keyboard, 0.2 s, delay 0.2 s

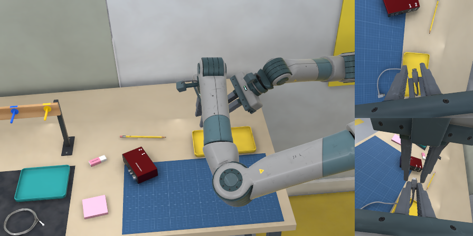R 53 1042 1234, -80 60 -5, -30 -32 90, 14. L 20 1041 1222, -12 95 30, -31 -32 90, 32. Camera 1231, -4 65 76, 100 6 0

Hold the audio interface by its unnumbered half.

R> x14 L> a20 f6 s9 i1 e5 j5 z21
